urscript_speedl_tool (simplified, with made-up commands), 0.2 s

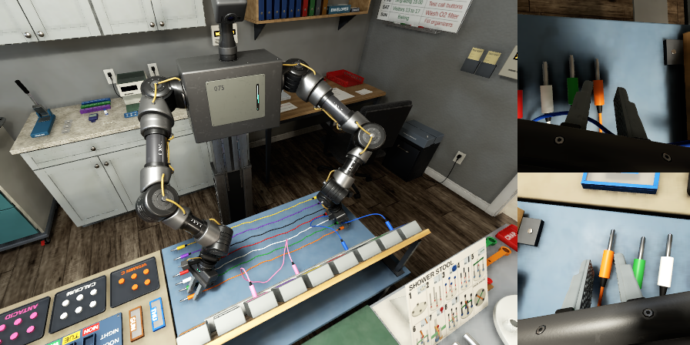R -255 918 405, -41 80 -45, -73 0 68, 27. L 382 902 710, 50 87 -1, 18 -12 -98, 27. Base. Camera 944, -1 64 77, 100 1 0

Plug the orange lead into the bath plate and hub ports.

right: speedl(in_tool([-0.014, -0.004, 0.021, -0.03, 0.11, -0.03]), a=5)
right: rq_move(193)
left: speedl(in_tool([-0.043, -0.001, 0.052, 0.12, 0.44, 0.38]), a=5)
left: rq_move(192)
set_base([0.000, 0.000, 0.00])
